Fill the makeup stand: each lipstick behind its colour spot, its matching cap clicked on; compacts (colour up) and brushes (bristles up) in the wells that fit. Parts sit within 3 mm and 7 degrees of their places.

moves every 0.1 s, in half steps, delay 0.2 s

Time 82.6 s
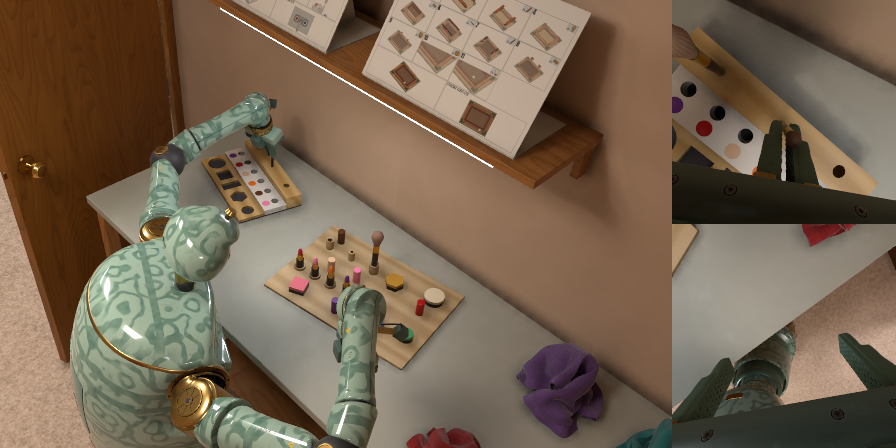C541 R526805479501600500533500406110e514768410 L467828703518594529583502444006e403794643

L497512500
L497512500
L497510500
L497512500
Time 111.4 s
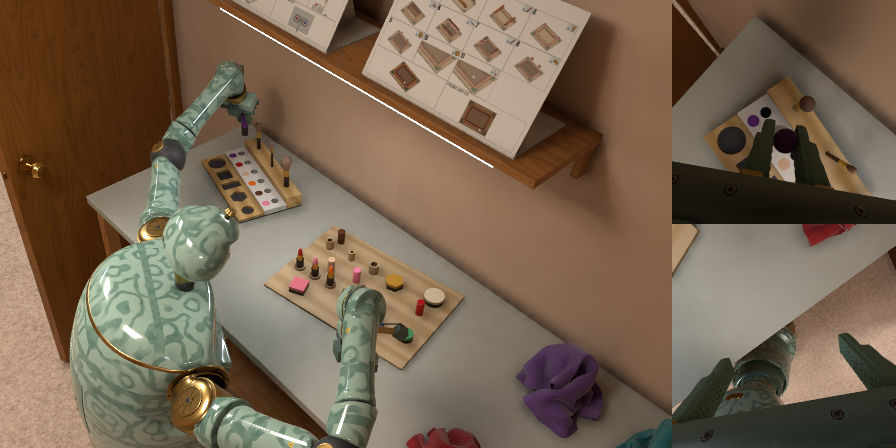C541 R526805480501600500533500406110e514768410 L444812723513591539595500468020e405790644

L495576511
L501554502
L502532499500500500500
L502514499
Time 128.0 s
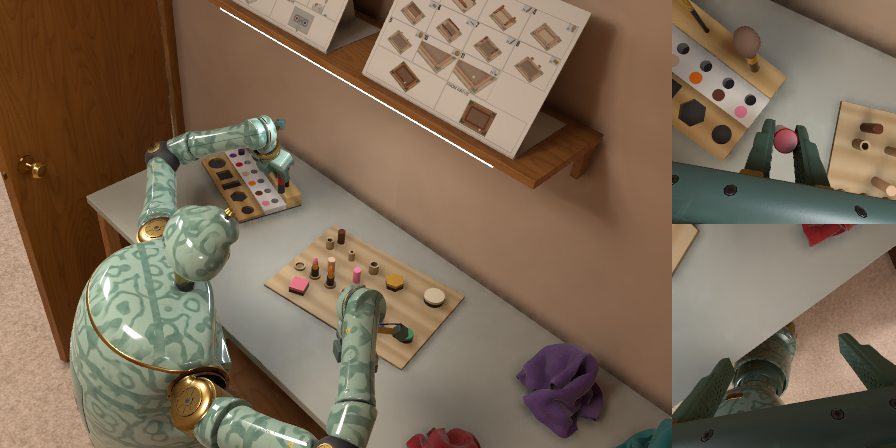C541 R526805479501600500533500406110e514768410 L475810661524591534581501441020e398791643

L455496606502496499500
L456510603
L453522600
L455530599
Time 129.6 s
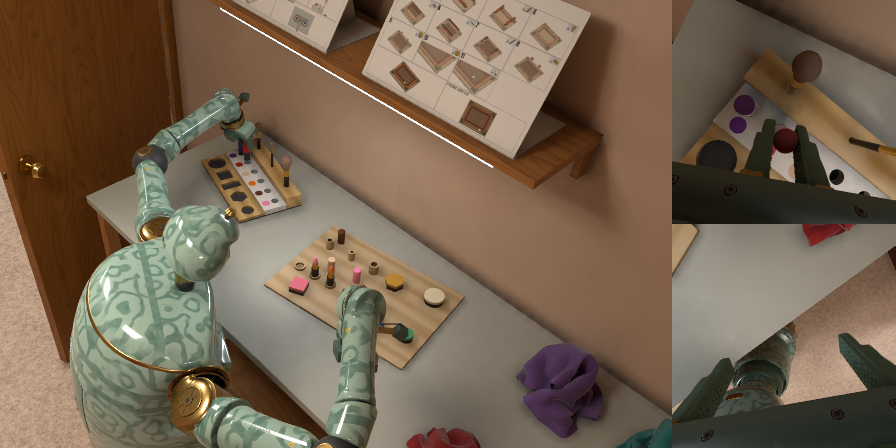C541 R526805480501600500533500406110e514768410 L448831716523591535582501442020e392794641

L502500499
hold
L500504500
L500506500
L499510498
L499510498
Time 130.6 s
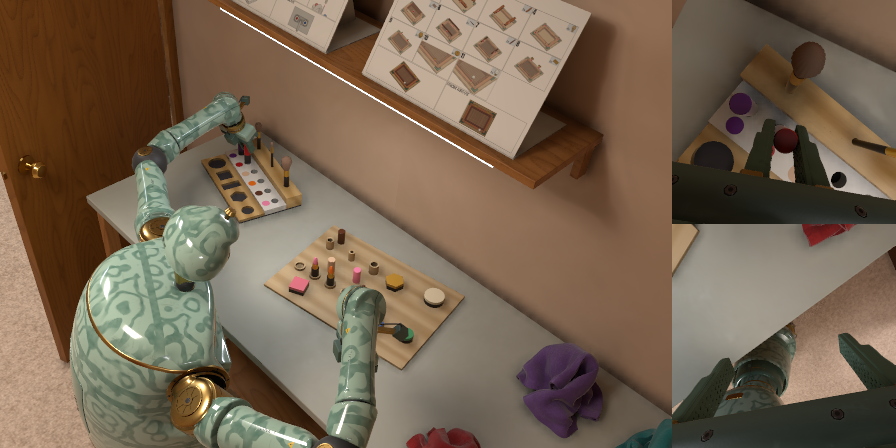C541 R526805480501600500533500406110e514768410 L448834716523591535582501442020e391794641

L499510498
L497510500
L498510501
L500510500
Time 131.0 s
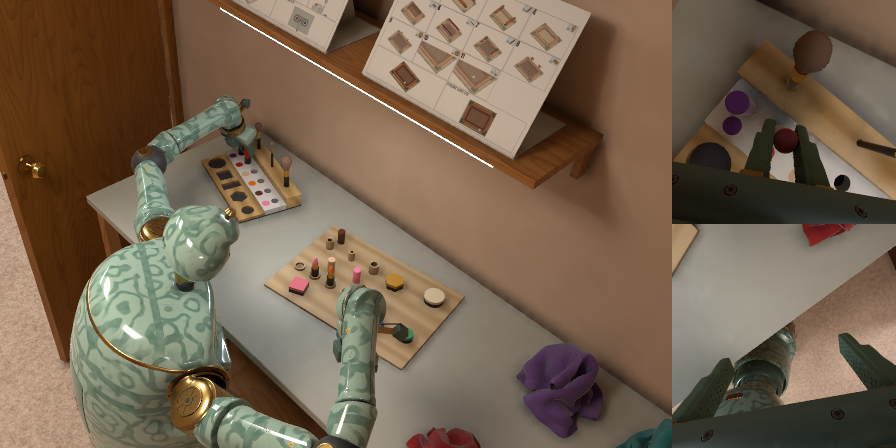C541 R526805480501600500533500406110e514768410 L448836716523591535582501442020e391794641

hold
hold
L497502500500500500510
hold
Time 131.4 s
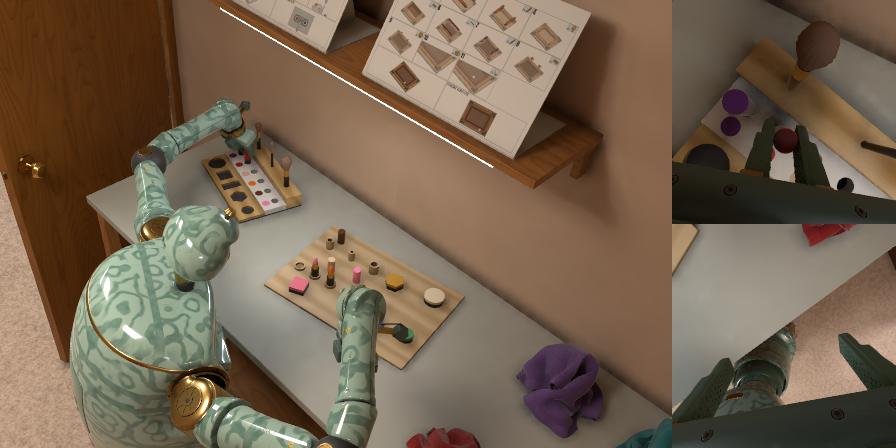C541 R526805479501600500533500406110e514768410 L448838716523591535582501442020e391794641

hold
hold
hold
hold
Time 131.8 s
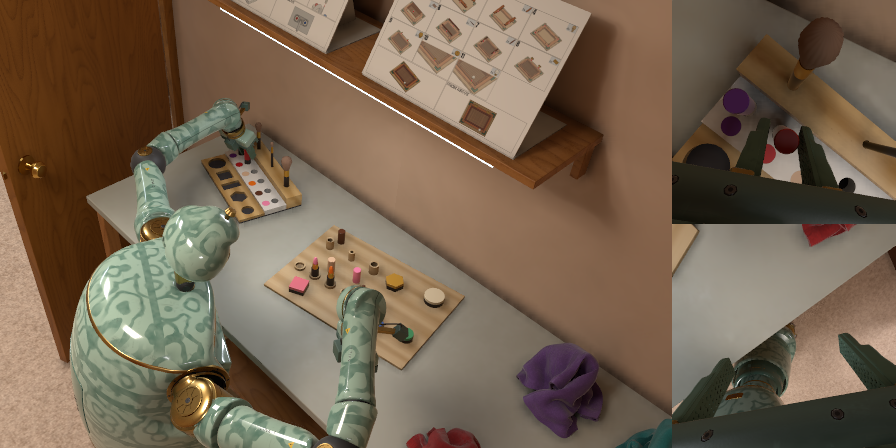C541 R526805480501600500533500406110e514768410 L448838716523591535582501442030e390794641

L500498500
hold
L500496500
L500484500
L499464498
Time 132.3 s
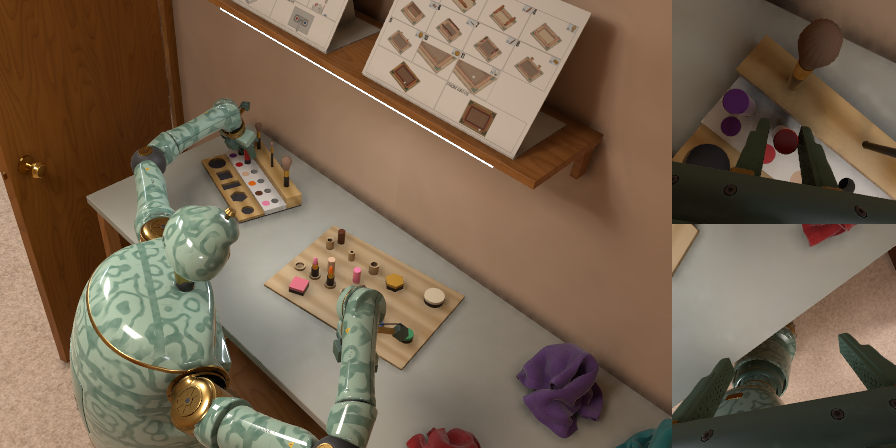C541 R526805480501600500533500406110e514768410 L448838716523591535582501442030e391794641

L500436497
L503414493
L511418477498500501500
L523430459
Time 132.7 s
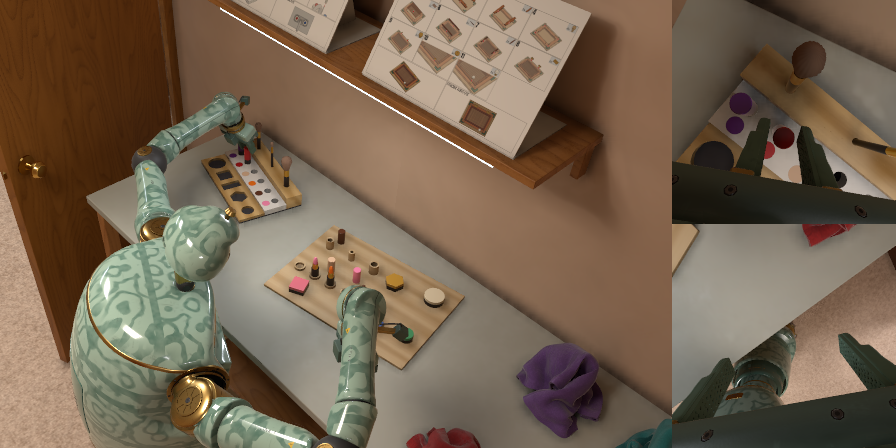C541 R526805480501600500533500406110e514768410 L448829716524591535582501442030e392793641

L537446434
L547456415498502501500
L554460403498504501500
L555464402498504501503
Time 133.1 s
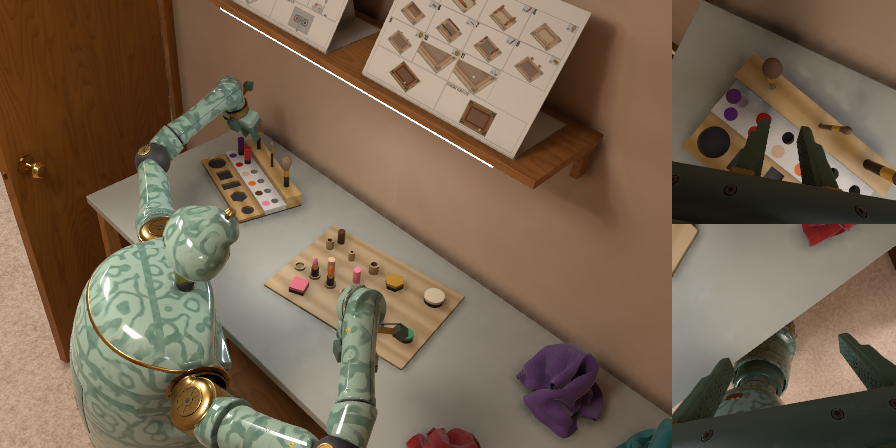C541 R526805480501600500533500406110e514768410 L454815706523591534582501442030e393792641

L557468401496506501500
L558476399496506501500
L557492398497508502500
L557510398497510502503
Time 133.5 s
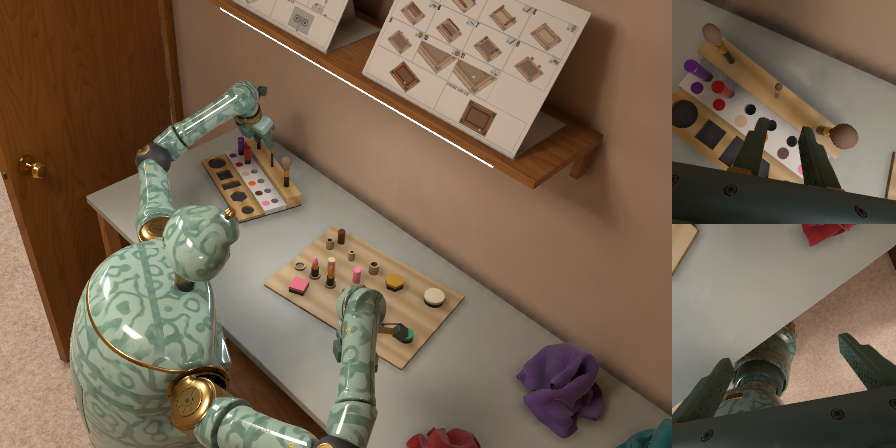C541 R526805480501600500533500406110e514768410 L466808686524591533580501439033e396792642

L556524399496510501500
L557530398496510501500
L556534399497512502500e535498507
L557534401497514502503
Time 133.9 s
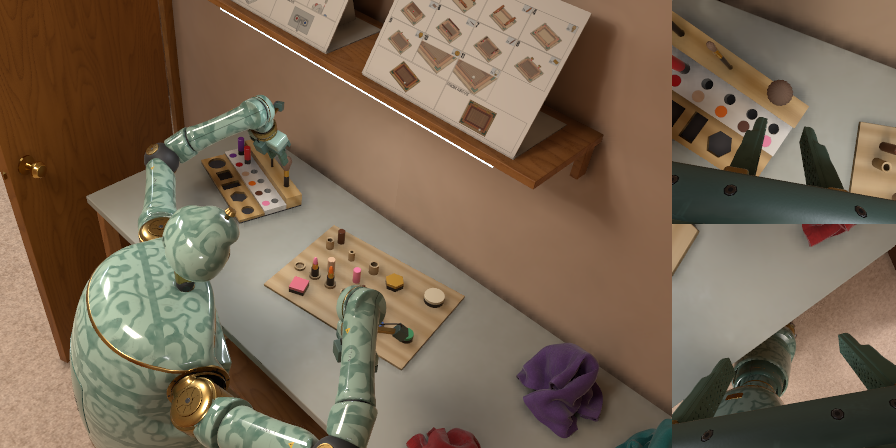C541 R526805480501600500533500406110e514768410 L478810666525592530576501435036e402792643

L557532401498514501500
L556532399496514501500
L556532399496516501500
L555530402498516501500
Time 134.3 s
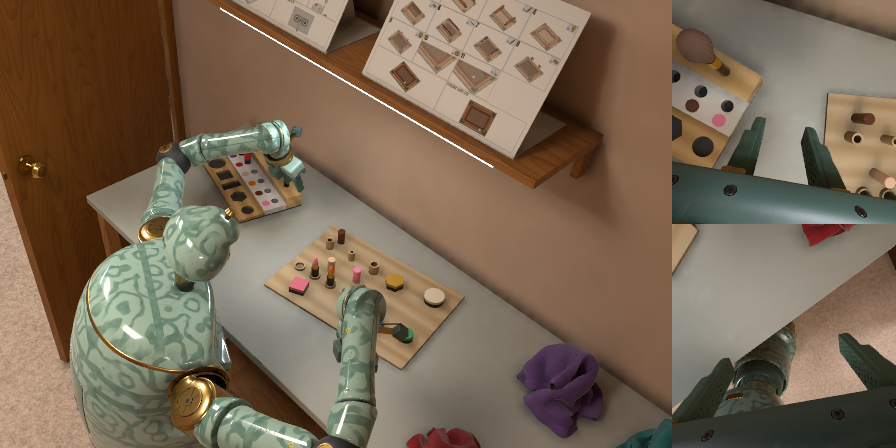C541 R526805479501600500533500406110e514768410 L490817646526593527570501428039e412792644

L555530402498516501500
L554530400498518501500
L552530401498518501500
L551530407498516501500e577502480
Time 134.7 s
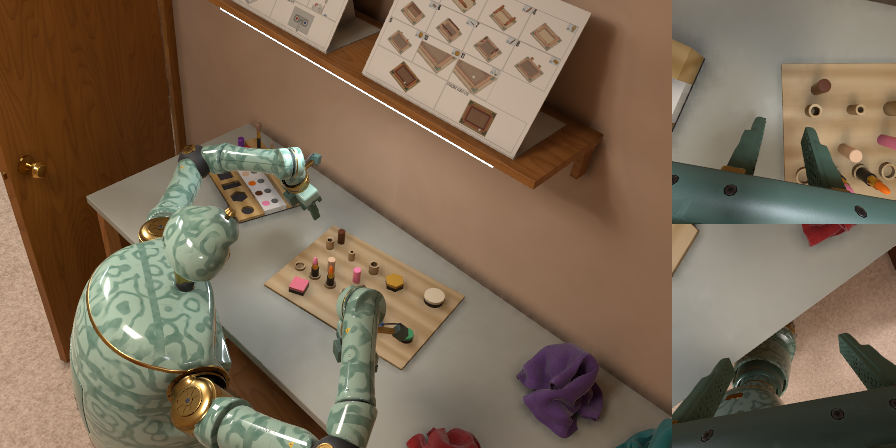C541 R526805479501600500533500406110e514768410 L502823625528593523561501421039e428794643

L545532419498514501500
L535530436498510501500
L523528459497506500500
L510522480499504498500
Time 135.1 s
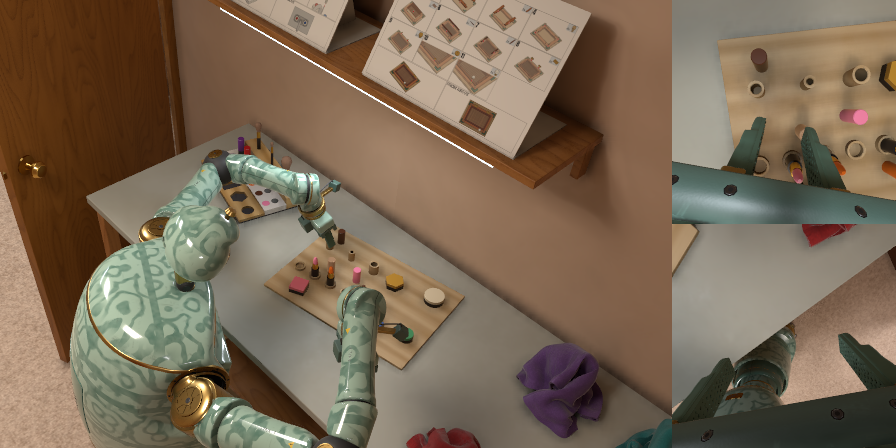C541 R526805479501600500533500406110e514768410 L513830607529594519552501414039e442795638

L503512493
hold
hold
hold
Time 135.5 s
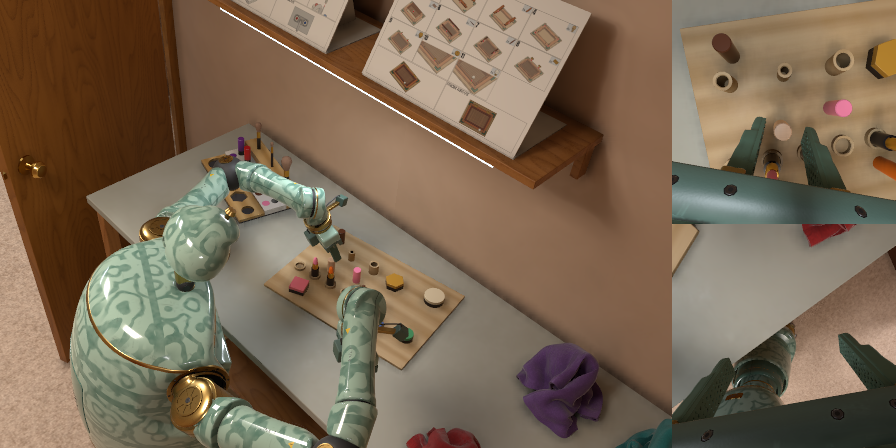C541 R526805479501600500533500406110e514768410 L515834603530594518550501413039e444797638

L500520500
L500542500
L500552500
L498546501
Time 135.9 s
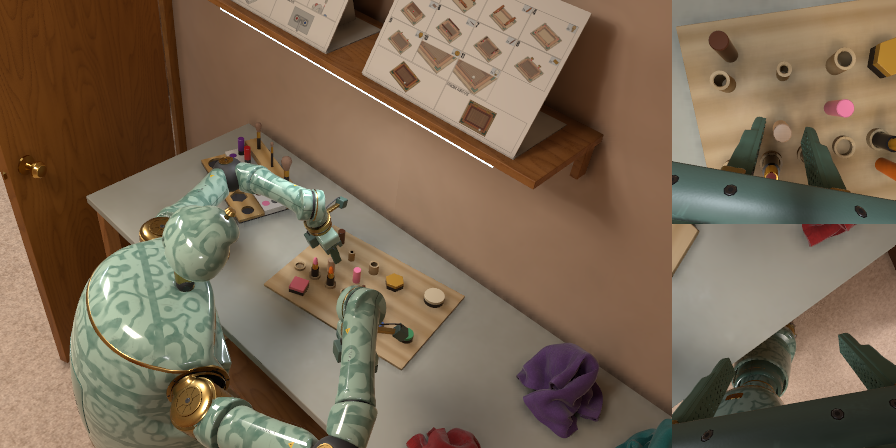C541 R526805479501600500533500406110e514768410 L516838603530594518550501413039e444799638

L497530500
L499516498
hold
hold
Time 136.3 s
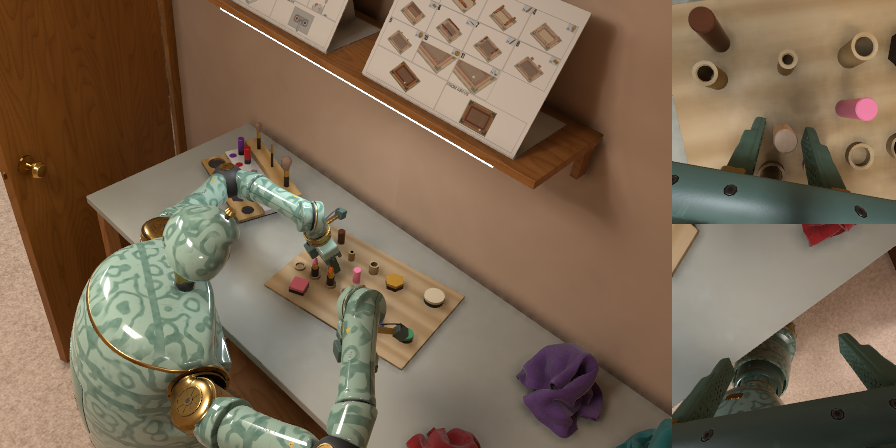C541 R526805479501600500533500406110e514768410 L515845603530594518550501413039e443803638

hold
L497498500500500500461
hold
hold
hold
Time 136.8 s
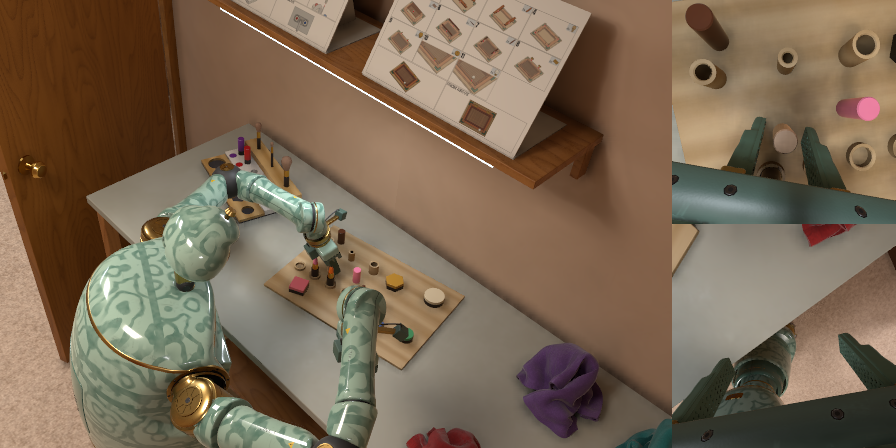C541 R526805479501600500533500406110e514768410 L515846603530594518550501413020e443803638

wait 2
L500486500
L500468500
L504440495500502500500
L510420486500504500500
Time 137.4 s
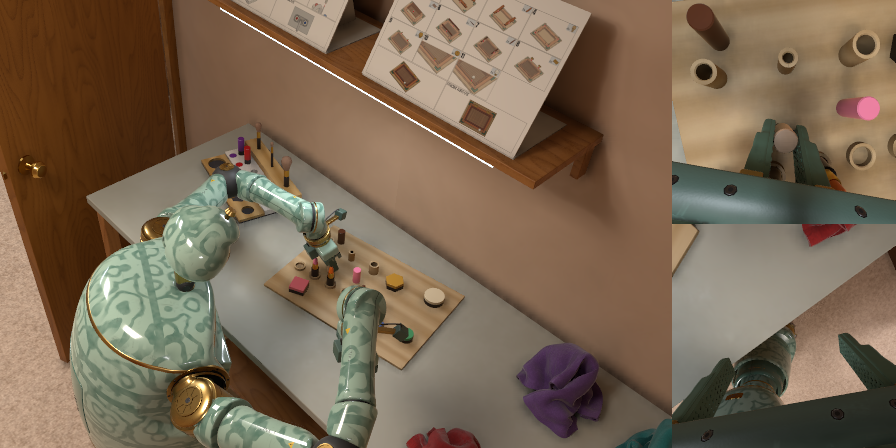C541 R526805480501600500533500406110e514768410 L515844603530594518550501413020e443802638

L523422464500508500500
L538438443500512500500
L554454424500516500500
L562466414500518500500
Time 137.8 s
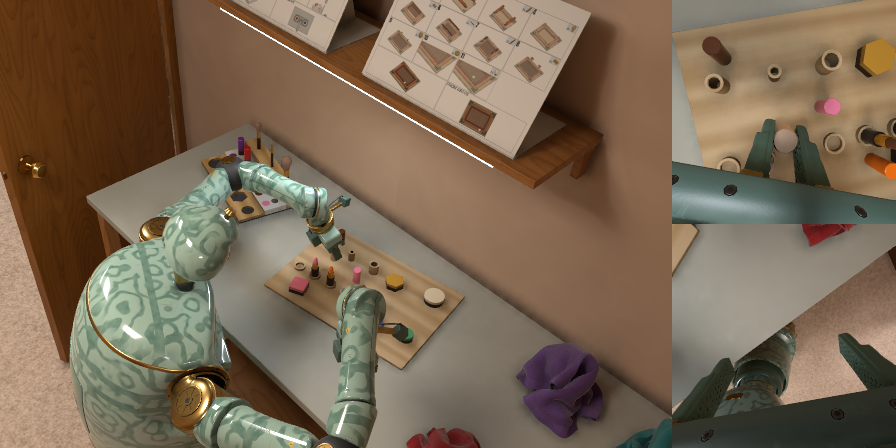C541 R526805480501600500533500406110e514768410 L519829598531594517546501411020e451793634

L567476408500518500500
L564484410499518498500
L556496421500516497500
L544508434500512497500
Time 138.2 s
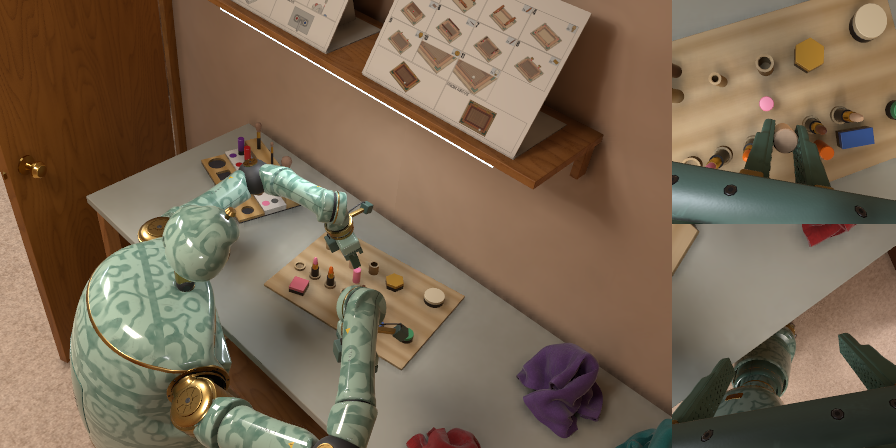C541 R526805479501600500533500406110e514768410 L532823581531594513535501406020e468789621

L530516456499508498500
L515516477
L504510492
L500504497
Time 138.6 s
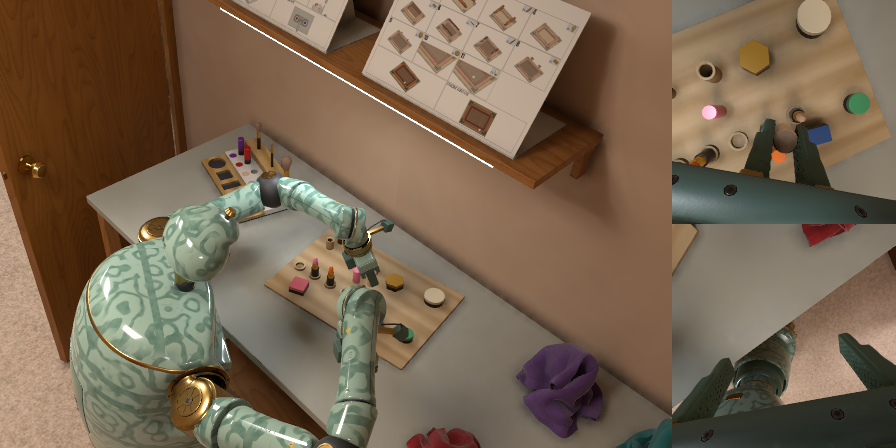C541 R526805479501600500533500406110e514768410 L541825569533594510527501404020e475791614

hold
hold
L511500495
L521504488
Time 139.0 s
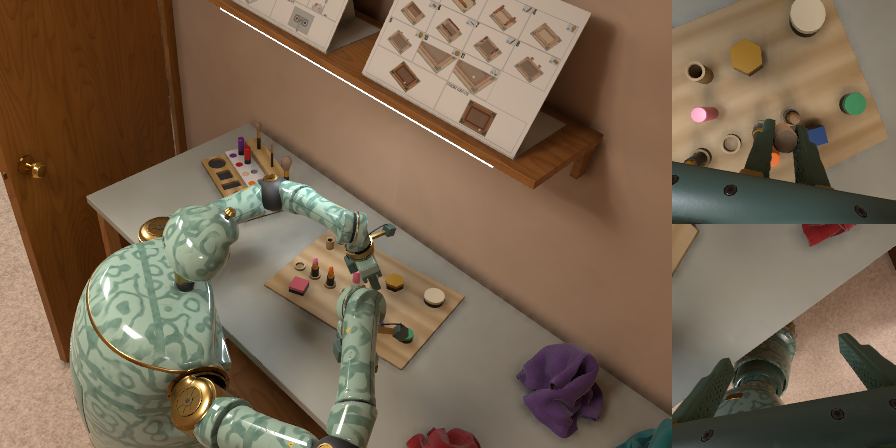C541 R526805479501600500533500406110e514768410 L542826569533594510527501404020e475792613

L522508487
L517510490
L509518496499500498500
L503528498
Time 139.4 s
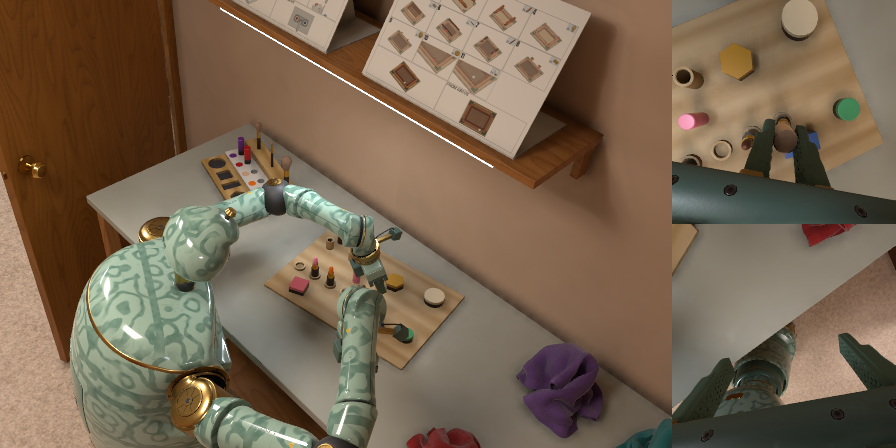C541 R526805479501600500533500406110e514768410 L546827566533594510528501404020e478793610

L500538500
L499544498
L499540498
L499536498
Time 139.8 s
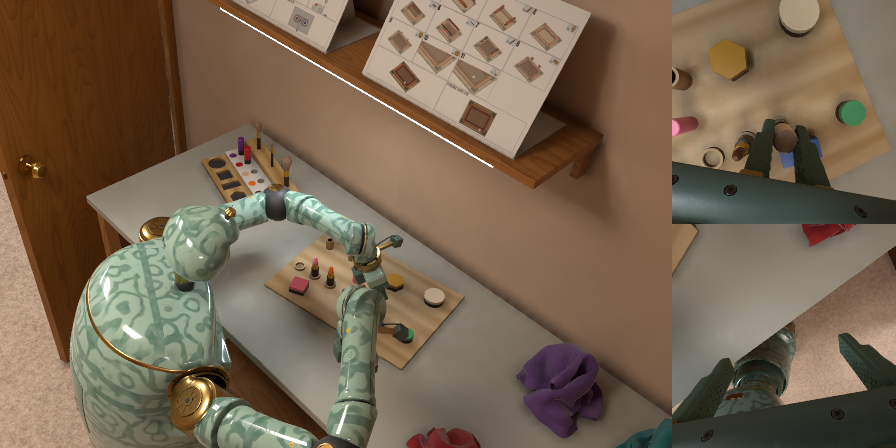C541 R526805479501600500533500406110e514768410 L546835566533594510527500404020e478798610

L498526501
L498528501
L500528500
L500526500
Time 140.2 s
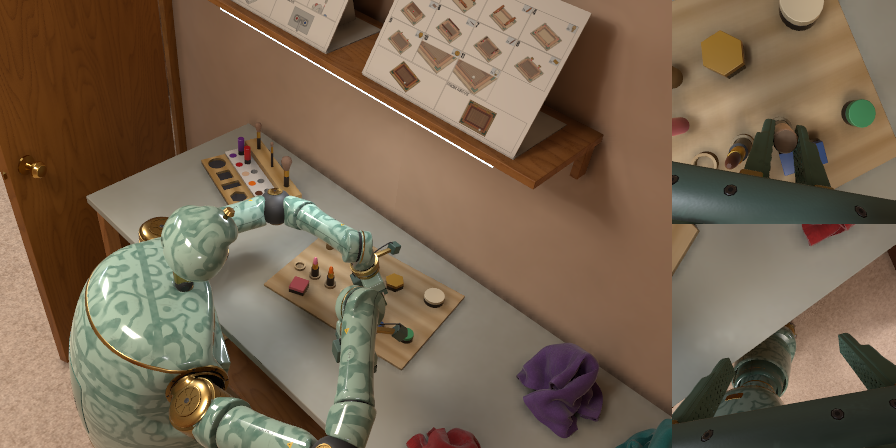C541 R525805479501600500533500406110e514768410 L546838566535593510527500404020e477801610

L500512500
L500492500
L500466500
L498436501
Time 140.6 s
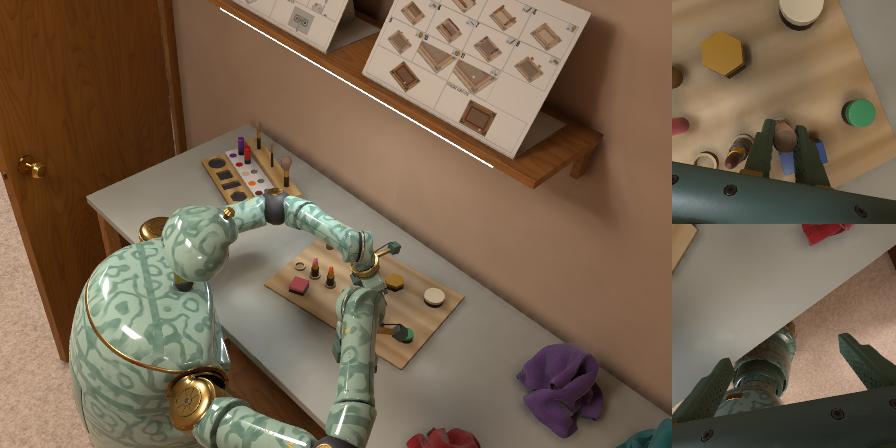C541 R526805479501600500533500406110e514769410 L546838566534594510527500404020e478800610

L497418500
L497420500
L499436498
L500452500
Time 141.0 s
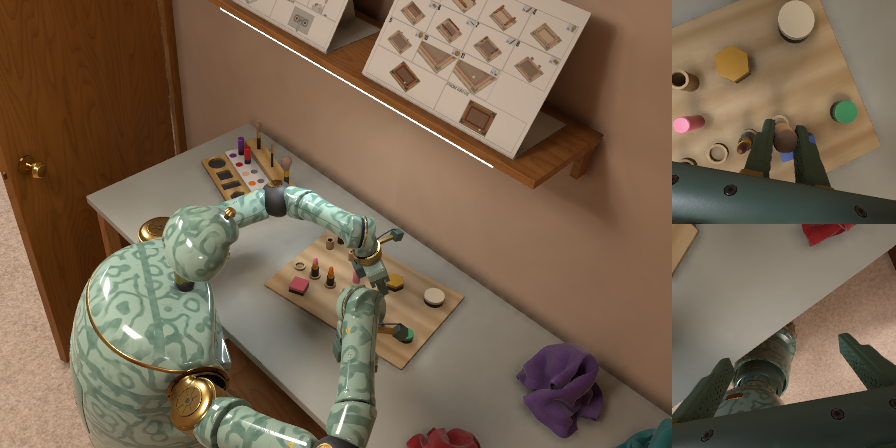C541 R526805479501600500533500406110e514768410 L546823566533594509527500404020e478791609

L498474501
L498490501
hold
hold
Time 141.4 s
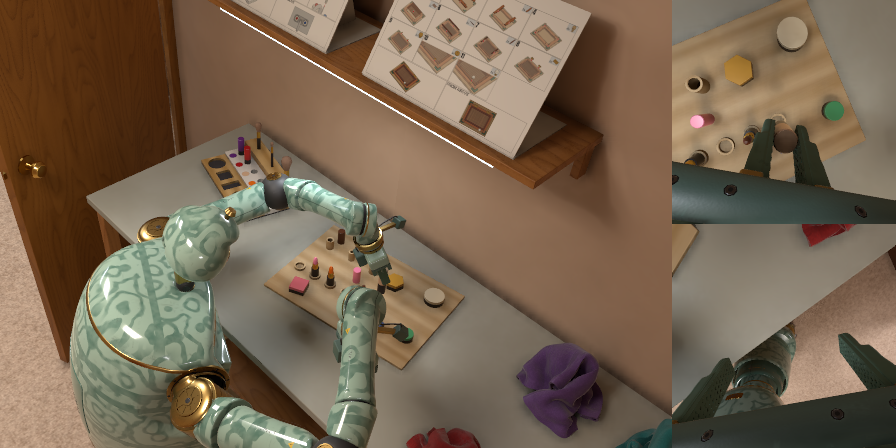C541 R526805479501600500533500406110e514768410 L546817566533594509527500404020e478786608

L493494510
L483490524500498500500
L468484548500496500500
L456480566500496500500
L446478583500494500500
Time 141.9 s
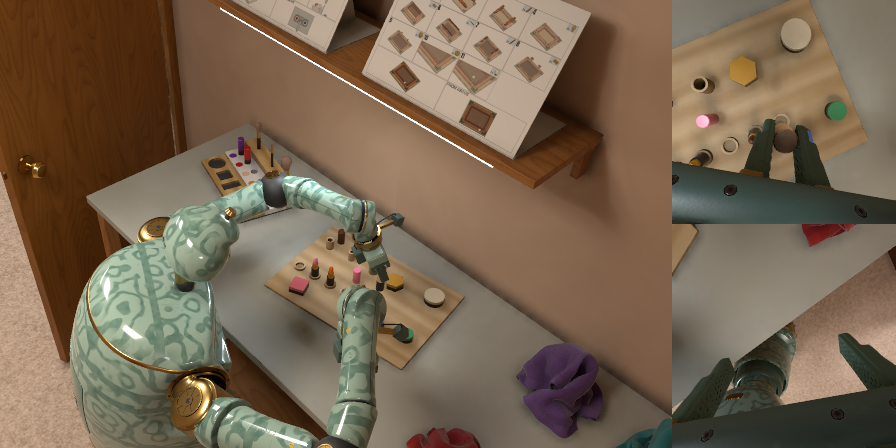C541 R526805479501600500533500406110e514768410 L544816569533594510528500404020e475785613

L442480591501492502500
L439482593501490502500
L439482593501490502500e430502557
L438482596501490502500
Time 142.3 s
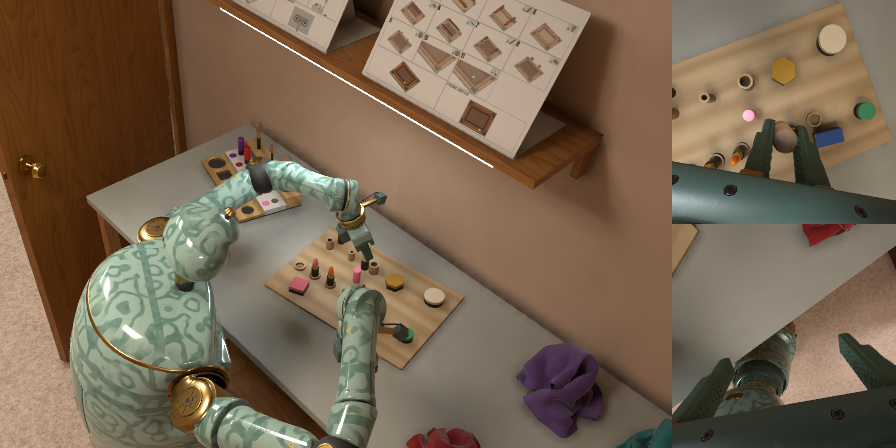C541 R526805480501600500533500406110e514768410 L533812586533594511533500405020e462784626

L440482595500488503500
L439482593500488503500
L439482593501488502500
L438482596500486500500
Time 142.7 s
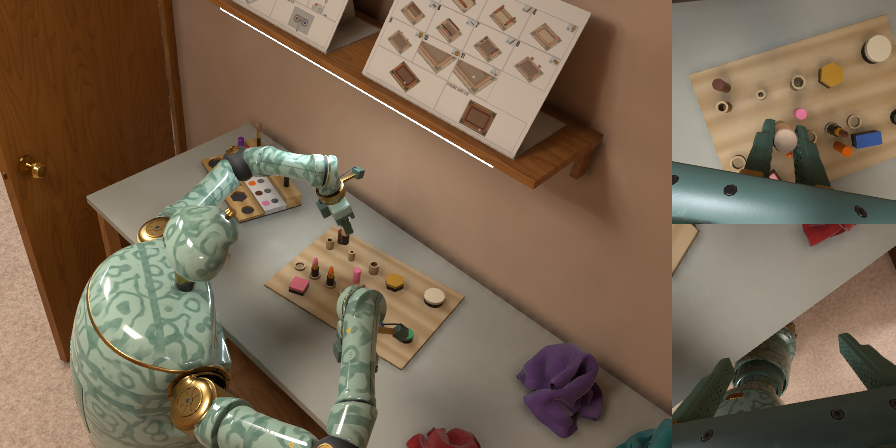C541 R526805480501600500533500406110e514769410 L520808605532594514540500408020e446784636

L440482595500486500500
L438482596501486502500
L440482592501486502500
L440482592501486502500
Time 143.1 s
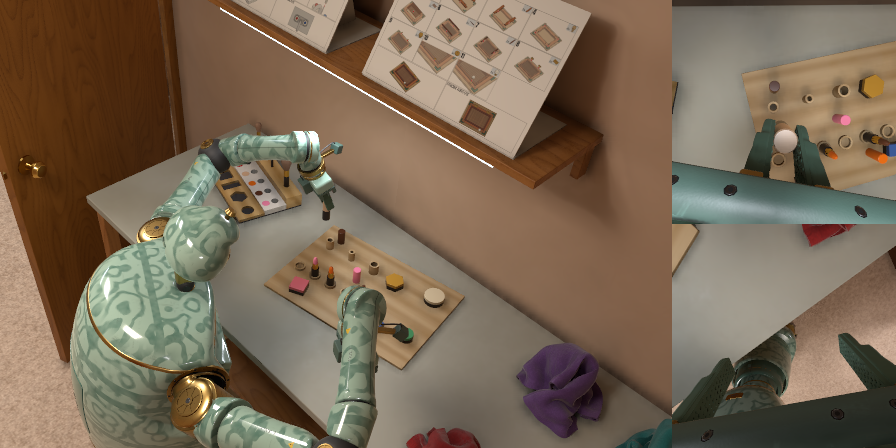C541 R526805480501600500533500406110e514769410 L507805625530594517548500412020e430785642

L439482593500486500500
L439482590500486500500
L439480593500486500500
L440480592501488502500
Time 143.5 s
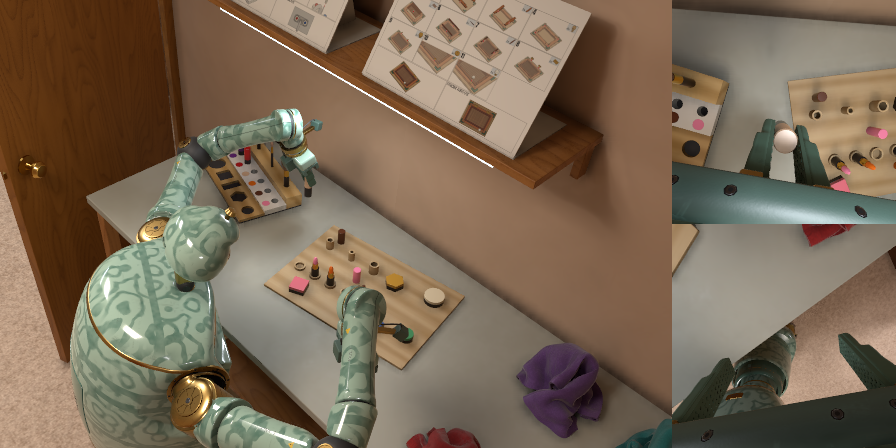C541 R526805480501600500533500406110e514769410 L494801644528594519557500418020e417786644

L440482592501488502500
L440484592503490500500
L440486592503490500500
L442500591500492500500
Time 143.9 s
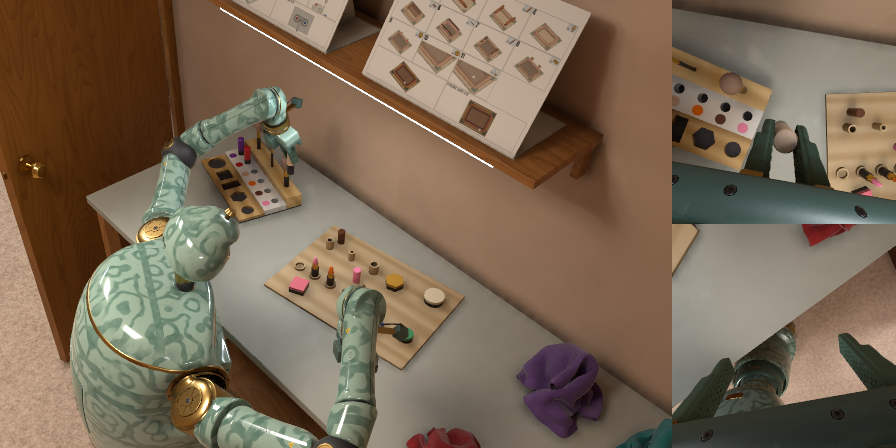C541 R526805480501600500533500406110e514769410 L480797666526594522564500423020e408787644

L444516587500492500500
L448542582503494500500
L451560576503494500500
L453568573
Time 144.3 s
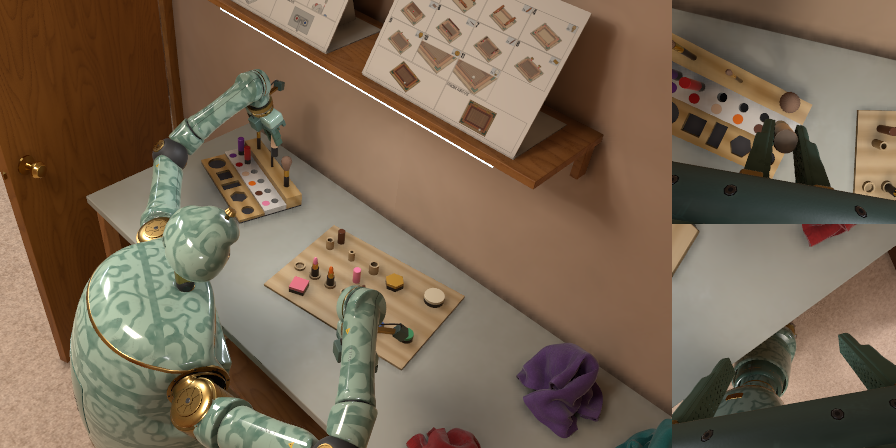C541 R526805480501600500533500406110e514769410 L469799682524594523568500427020e402790643

L455572571502496499500
L457574567
L460576561
L473574541
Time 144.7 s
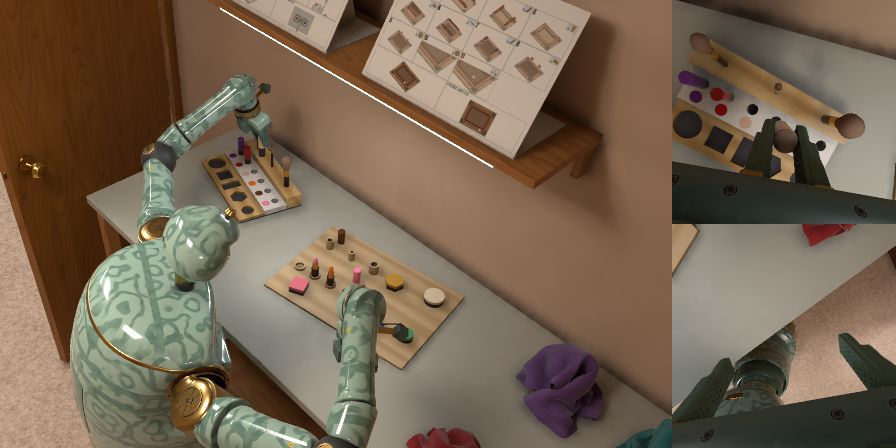C541 R526805480501600500533500406110e514769410 L459813696524594524570500429020e395792642

L486568522
L494552509500498500500
L500532503
L500514500500500500500
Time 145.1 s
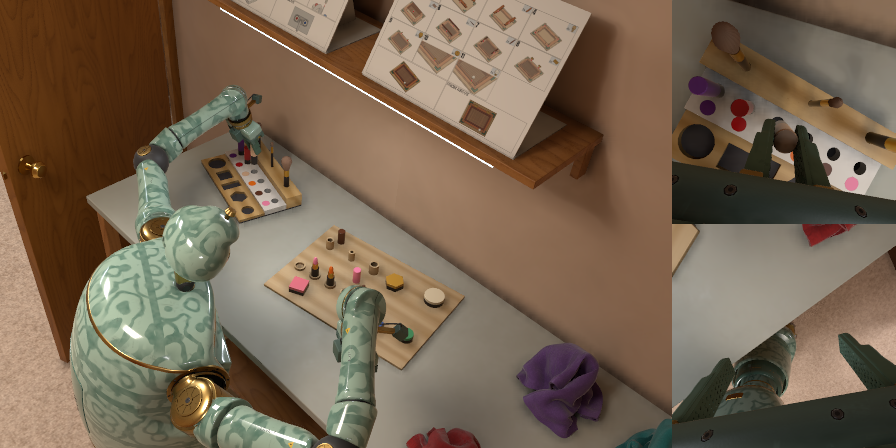C541 R526805480501600500533500406110e514769410 L454828704523594524570501429020e391793641

hold
hold
hold
hold
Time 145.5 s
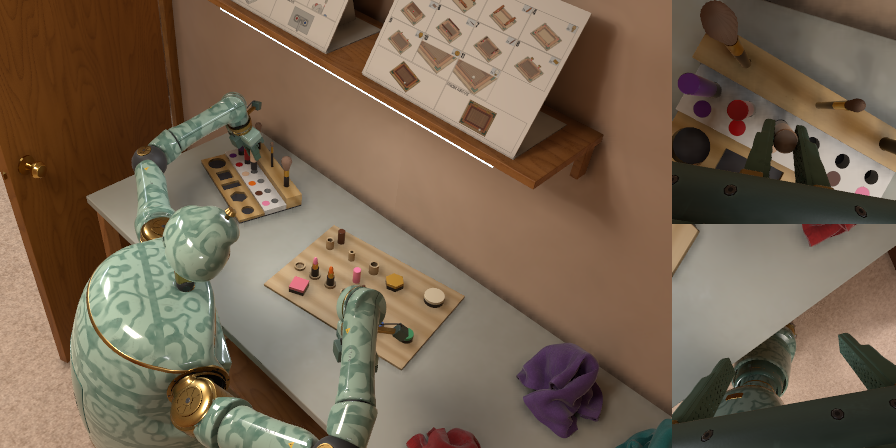C541 R526805480501600500533500406110e514768410 L454831704523594524571501429020e391793641

hold
L502500499
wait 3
L499500498
L499504498
L500508500
L500510500
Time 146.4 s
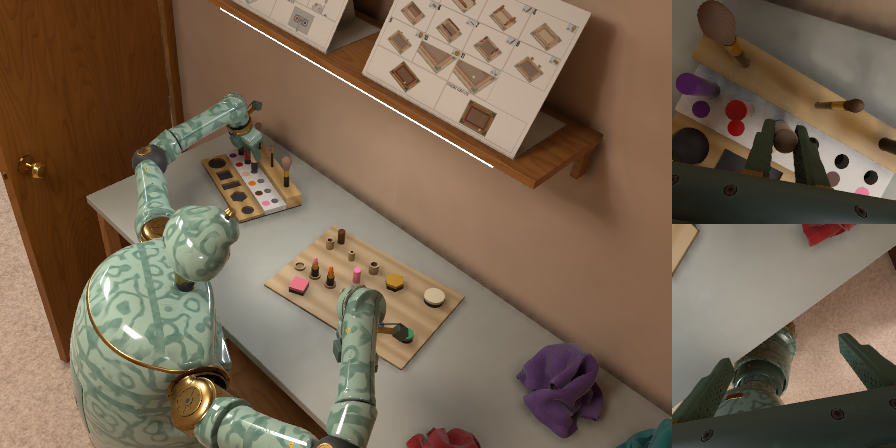C541 R526805480501600500533500406110e514768410 L454831704523594524571501429020e391793641

L499512498
L499512498
L499510498
L500510500
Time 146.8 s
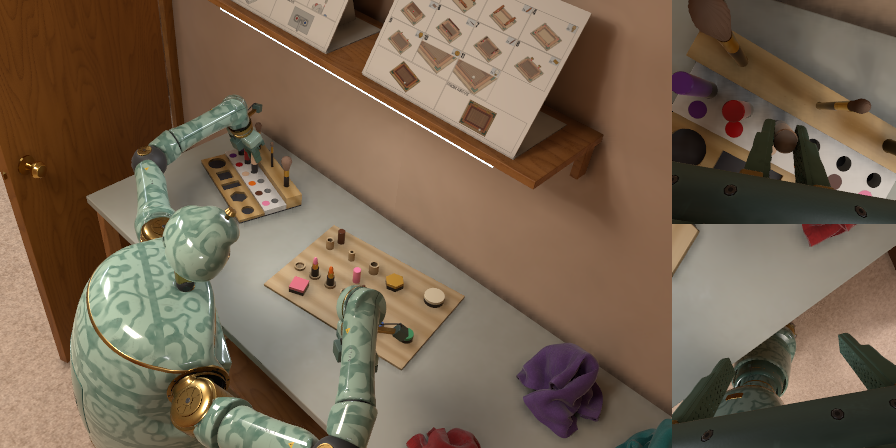C541 R526805480501600500533500406110e514768410 L454834704523594524571501429020e391793641

L500510500
L500510500
L499510498
L499512498
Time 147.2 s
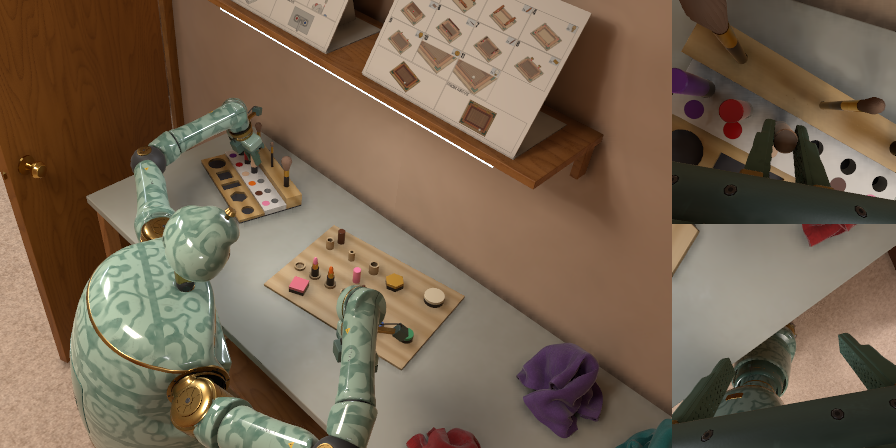C541 R526805480501600500533500406110e514768410 L454836704523594524571501429020e391794641

L500508500
L500504500
hold
hold
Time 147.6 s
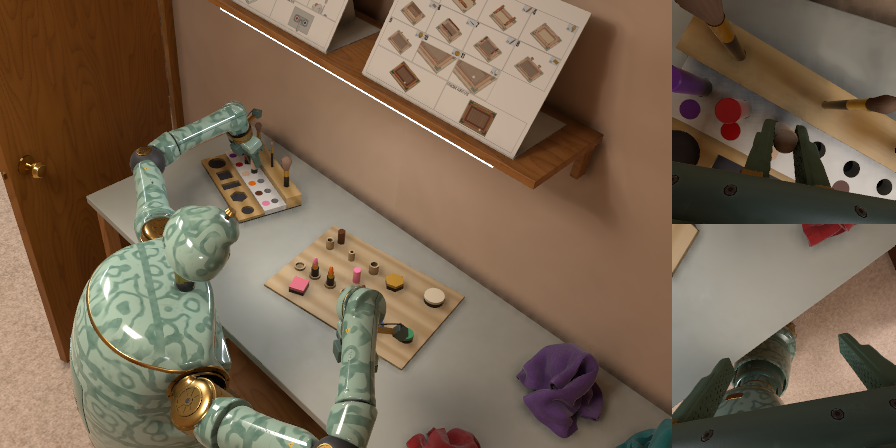C541 R526805479501600500533500406110e514768410 L454838704524594524571501429020e390794641

L500500500
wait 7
L500500500500500500510
hold
hold
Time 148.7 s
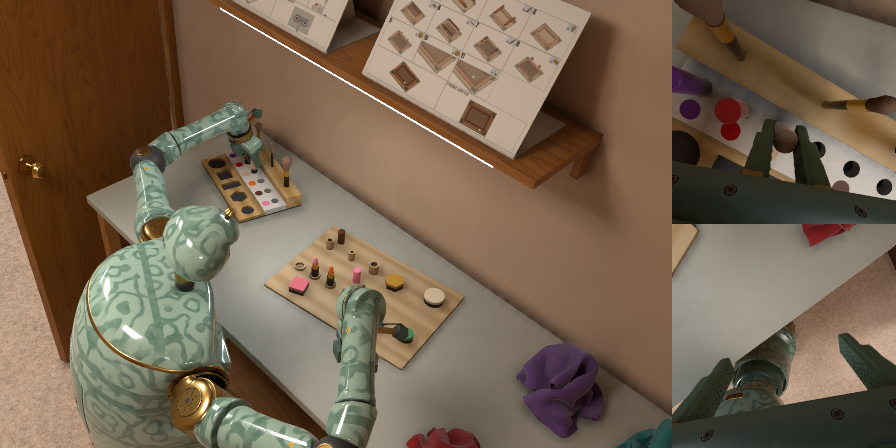C541 R526805479501600500533500406110e514768410 L454838704523594524571501429031e390794641

L497498500
hold
hold
hold
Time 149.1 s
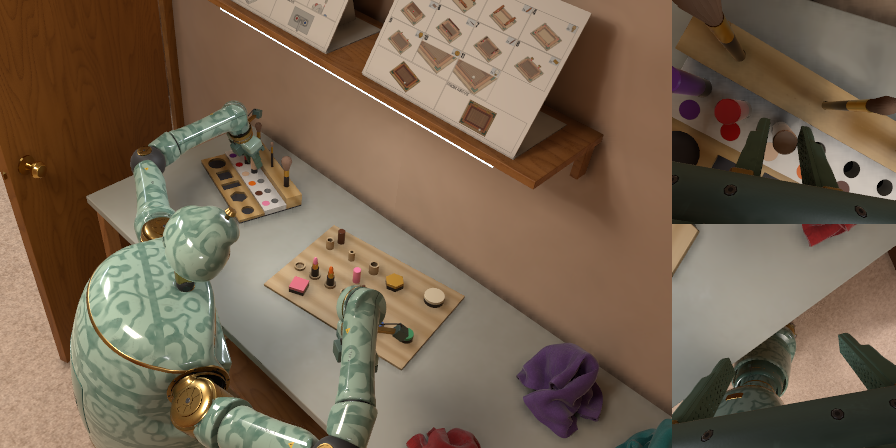C541 R526805479501600500533500406110e514768410 L454838704523594524571501429030e390794641

L500488500
L502472499
L500444497
L501420494
L509414481
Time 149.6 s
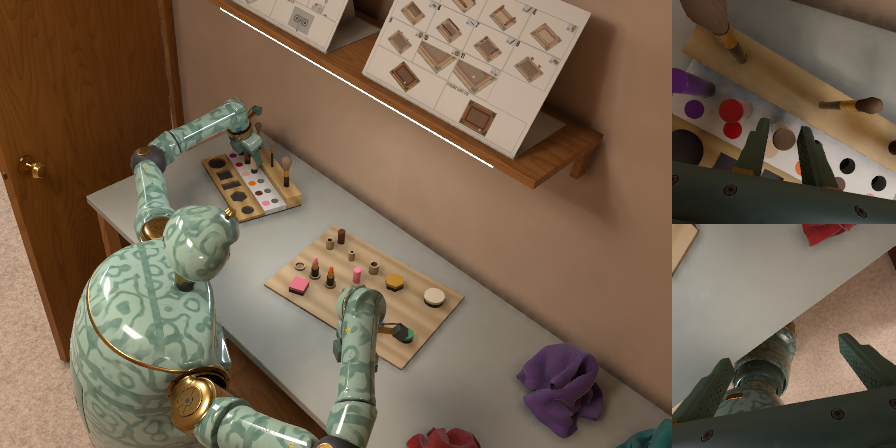C541 R526805480501600500533500406110e514768410 L454832704523594524571501429030e391793641

L520424463
L533436440
L541446419500498500500
L545454409
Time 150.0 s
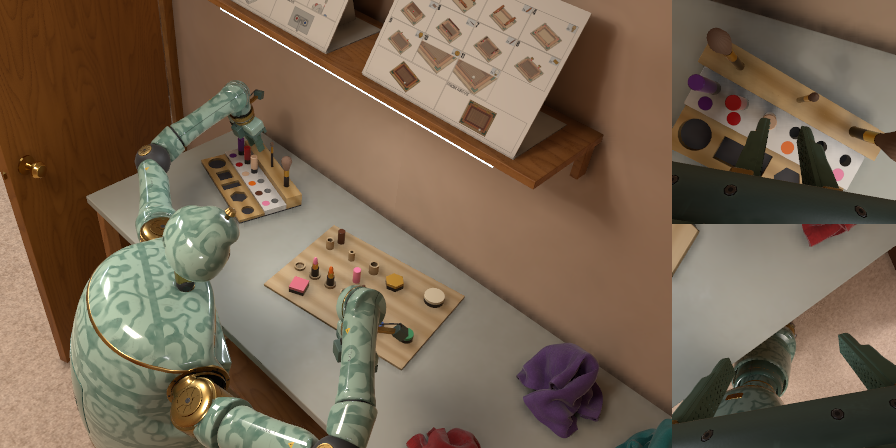C541 R526805480501600500533500406110e514768410 L458816697524594525571501429030e394792642

L549460404
L551478402498502501500
L552498401498504501500
L553512398497506500500
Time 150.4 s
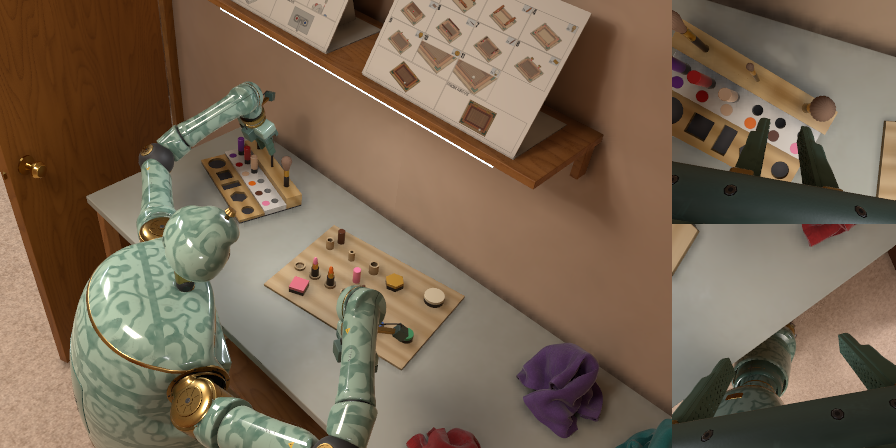C541 R526805479501600500533500406110e514768410 L469808678523594525571501430030e397792642

L553516398497506500500
L553518398497506500500
L553518398498508501500
L553518398498510501500e552496504
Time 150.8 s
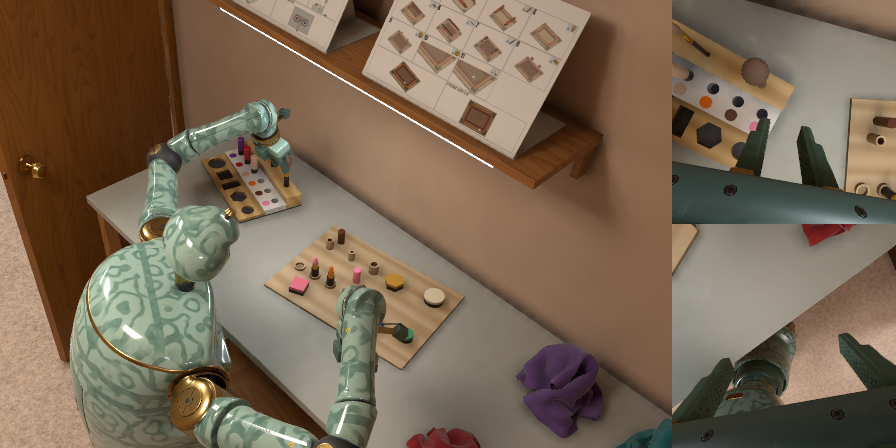C541 R526805479501600500533500406110e514768410 L480811658524594524568501427030e403793644

L552516397499510498500
L551516400499512498500
L553518398498512501500
L552516401498512501500
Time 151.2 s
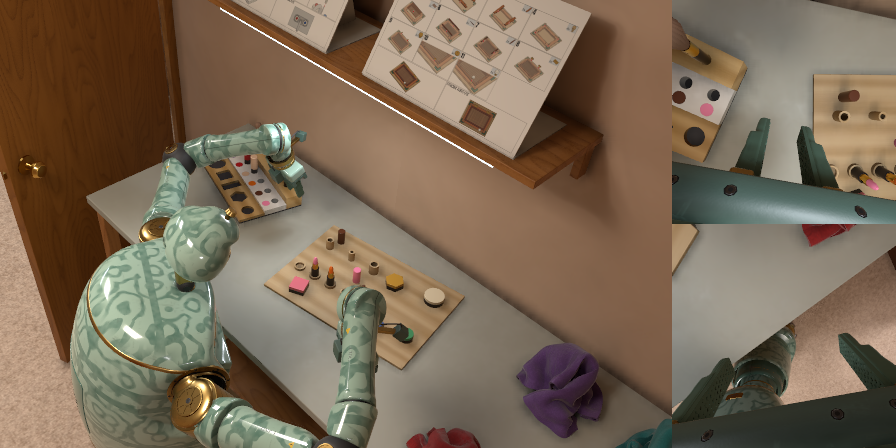C541 R526805479501600500533500406110e514769410 L491814637526594523563501422030e414792644

L553516398499512498500
L550516398499514498500
L550514401500514500500
L551514400500514500500
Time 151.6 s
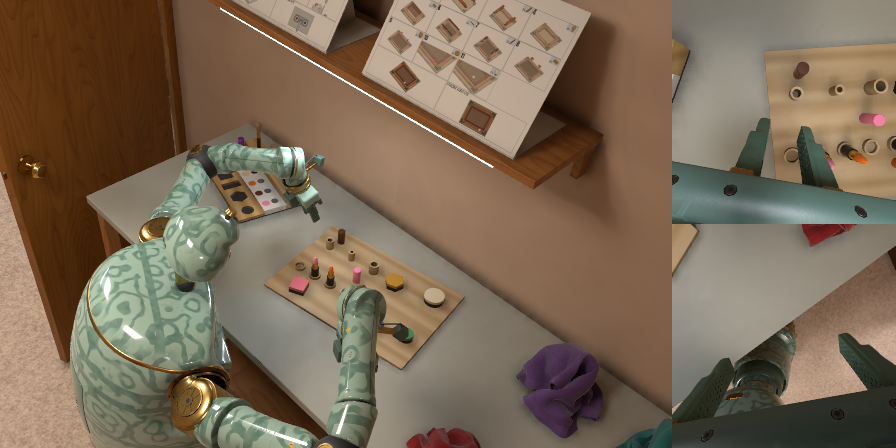C541 R526805479501600500533500406110e514769410 L504818614528594520555501416030e431792642

L551516400499514498500
L551516400497512500500
L551514402499512498500
L552514401499510498500
